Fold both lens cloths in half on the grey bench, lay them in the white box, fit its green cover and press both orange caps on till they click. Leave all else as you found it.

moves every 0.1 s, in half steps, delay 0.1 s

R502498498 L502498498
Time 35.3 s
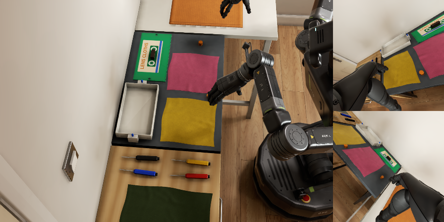C557 R563807579500600500402500483096t515488623i521606624m504606625r487607622l472604602e664766596 L542808468500600500598500517096t515512623i521394624m504394625r487393622l472396602e583771395

Re496518511
Re490544526
Re484564535
R502496500e478570536
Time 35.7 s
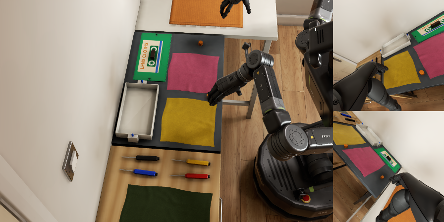C557 R563807579500600500402500483096t515488623i521606624m504606625r487607622l472604602e663770598 L542808468500600500598500517096t515512623i521394624m504394625r487393622l472396602e583771395

Re471568533
Re473568531
Re468564526
Re467562522
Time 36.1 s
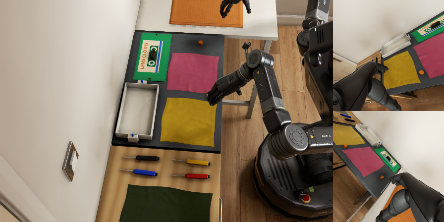C557 R563807579500600500402500483096t515488623i521606624m504606625r487607622l472604602e658784605 L542808468500600500599500517096t515512623i521394624m504394625r487393622l472396602e583771395

Re464558518
Re466552514
Re469538509
hold
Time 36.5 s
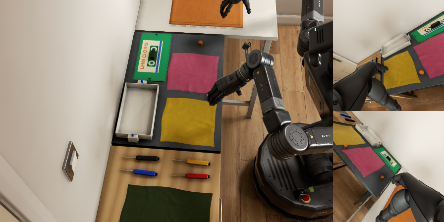C557 R563807579500600500402500483096t515488623i521606624m504606625r487607622l472604602e651796608 L542808468500600500599500517096t515512623i521394624m504394625r487393622l472396602e583771395

hold
hold
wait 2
Lr500502500
Li501500500m501500500r500520501l501508504
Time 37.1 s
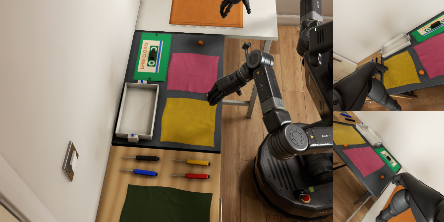C557 R563807579500600500402500483096t515488623i521606624m504606625r487607622l472604602e649798609 L542808468500600500598500517096t515512623i521394624m504394625r487393622l472396602e583771394

Li502500500r501552487l503537506
Lm502500500r502563457l507561486
Li502500500r502544447l507556457
Lr502516459l505528452
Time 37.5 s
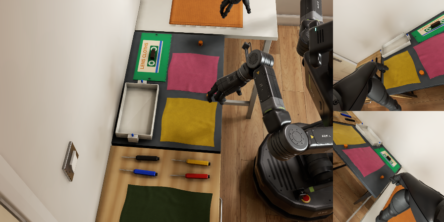C557 R563807579500600500402500483096t515488623i521606624m504606625r487607622l472604602e649798609 L542808468500600500598500517096t515512623i523395624m505394625r488444609l474433608e583771395

Lr501502486l501504470
Lr500500498l500499493
Lr500500498l500500498
Rr500499500 Lr500499496l500500498
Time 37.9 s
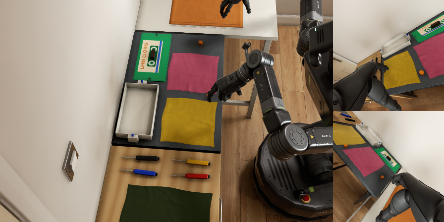C557 R563807579500600500402500483096t515488623i521606624m504606625r487607622l472604602e649798609 L542808468500600500599500517096t515512623i524395624m506394625r490460570l479461562e583771395

Ri501500500m501500500r500480501l501492504 Ll500500498
Ri502500500m502500500r501448487l503463506
Rr502437457l507439486
Ri502500500r502456447l507444457
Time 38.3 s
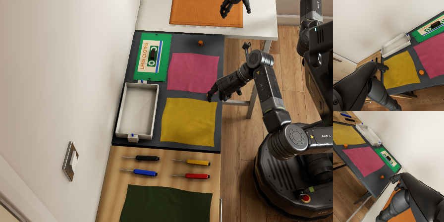C557 R563807579500600500402500483096t515488623i522605624m505606625r488570618l473582609e649798609 L542808468500600500599500517096t515512623i524395624m506394625r490460566l479461560e583771395

Rr502484459l505472452
Rr501498486l501496470
Rr500500498l500501493
R501498496t500502501i500494501m500497500r500500497l500500497 Lt500497501i500506501m500503500
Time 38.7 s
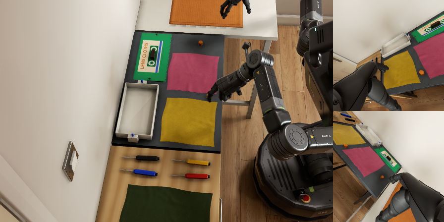C557 R563807579500600500402500483096t515488623i524605624m506606625r490540569l479539562e649798609 L542808468500600500599500517096t515512623i524395624m506394625r490460566l479461560e583771395

R495502485t500508501i500489501m500492500l500500498 L497502496500502500500t500492501i500511501m500508500
R487506470t500511501i500486501m500488500 L492506491500506502500t500488501i500514501m500512500
R472514442500500502500t500512501i500488500m500488500 L481514485500510502500t500489501i500512500m500512500
R460520419501502504500t500512500i500489500m500488500 L472520478500512502500t500488500i500511500m500512500
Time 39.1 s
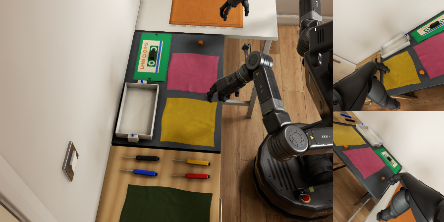C557 R562808577500600500402500483087t515495624i524595626m506599625r490540567l479539559e647798609 L541809467500600500599500516087t515505624i524405626m506401625r490460566l479461560e583771394

R452526405t500512500i500489500m501488500 L466526475501514504500t500488500i500511500m500512500
R449528399499502504500t500512500i500489500m501488500 L465526473501516504500t500489500i500511500m500512500
R449528399t500512500i500496500m500489500 L467526473501518504500t500489500i500504500m500511500
R449526397499502504500t500504500i500496500m500495500 L465526473501518504500t500496500i500504500m500505500
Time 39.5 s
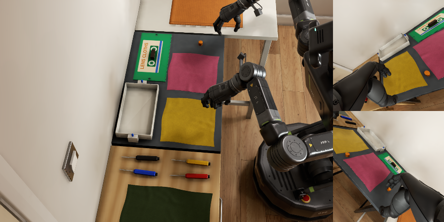C557 R551814556498600500401498484055t515511624i524579626m507582625r490540566l479539559e631798610 L534815462498600500600502504055t515489625i524421626m506418625r490460566l479461560e582777388

R449526397t500503500m500496500 L466528475501518504500t500497500m500504500
R449528397499502504500t500499500i500499500m500499500e372528460 L466528475501518504500t500497500
R449528399t500505499i500497499m500497499r500500499e380524451 L465526473501516504500i500502500m500503500e504522477
R451526399501500504500t500501500i500499500m500499500 L465526473501516504500t500499500i500501500m500501500
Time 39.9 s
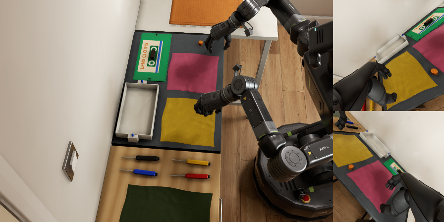C557 R540820536496600499401496485048t515515624i524577626m506577625r490540566l479539559e605803605 L526821458496600501600504491046t515484625i524423626m506423625r490460566l479461560e583783382

R451526399501500504500t500504500i500497500m500498500 L465524473501516504500t500499500
R449528397501502506500t500500501i500501500m500500501 L466528475501518504500
R449528399 L465526473501516504500
R449528399499502504500t500499500i500501500m500501500 L465526473501516504500
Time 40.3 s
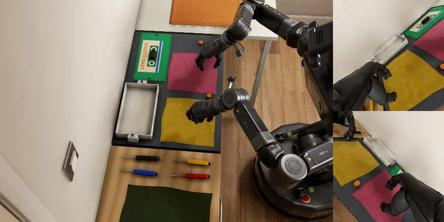C557 R529826516493600499401493486043t515518625i524575625m506576626r490540566l479539559e583808591 L518827453494600501598506480044t515483625i524424626m506424625r490460566l479461560e584788378

R449528399499502504500 L465524473501516504500
R449528399499502504500 L466526475503518504500
R451526401 L467526475503518504500
R455524410499502504500e456508420 L470524477503516504500
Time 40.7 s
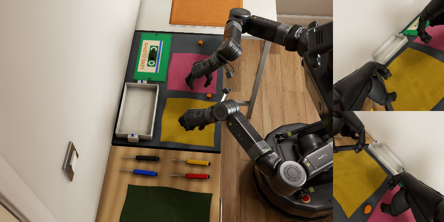C557 R518832495492600499401492487044t515517625i524576625m506577625r490540566l479539559e567812573 L511832448492600503594509468044t515483625i524424626m506424625r490460566l479461560e585794375

R466518431 L477516482501512504500
R478510455 L484508488
R490504479500500502500 L495504497500502502500
L500500500
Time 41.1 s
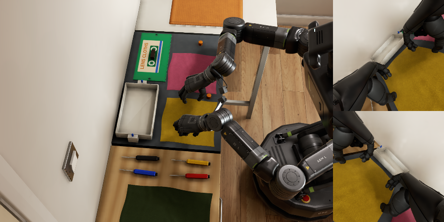C557 R511836482490600499401490488045t515517624i524576625m506577625r490540566l479539559e560814560 L506836444490599504592510462044t515483625i524424626m506424625r490460566l479461560e585798374

hold
hold
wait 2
R502496502 L504496499
R504494501 L504494501
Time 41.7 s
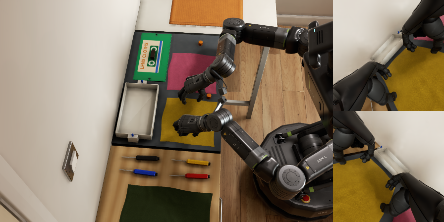C557 R511836482490599499401490488045t515517624i524576625m506577625r490540566l479539559e560814559 L506836444490599504592511462044t515483625i524424626m506424625r490460566l479461560e585798374

hold
hold
hold
R504506499499500506500 L506506499503500504500
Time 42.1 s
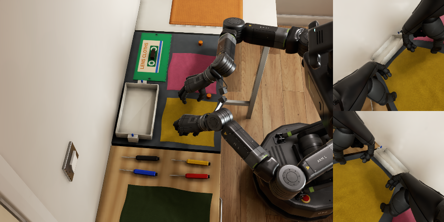C557 R511836482490599499401490488045t515517624i524576625m506577625r490540566l479539559e560814560 L506836445490599504592511462044t515483625i524424626m506424625r490460566l479461560e585798374

R508514499498500511500 L510514498503500508500
R512524498498498514500 L514524500504500512500e513518480
R514526498499498516500 L516528501506500513500e515520479
R510526500 L512526500504500510500
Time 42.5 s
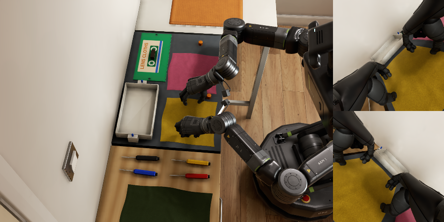C557 R512839482483598498402482487045t515517624i524576625m506577625r490540566l479539559e561816561 L508839445484599507591517462044t515483625i524424626m506424625r490460566l479461560e587800371

R506518499499500504500 L506518501
L502508502
hold
hold
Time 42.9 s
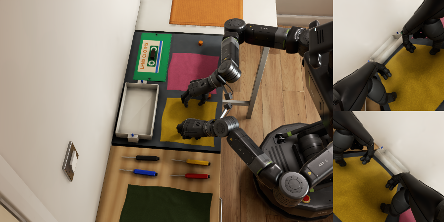C557 R513842482479598497403479487045t515517624i524576625m506577625r490540566l479539559e562819563 L509842445481598508590520462044t515483625i524424626m506424625r490460566l479461560e588802369

R502502500t500501500 L502502500
R500504500 L502506500
R500506500
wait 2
R492504501 L492504501
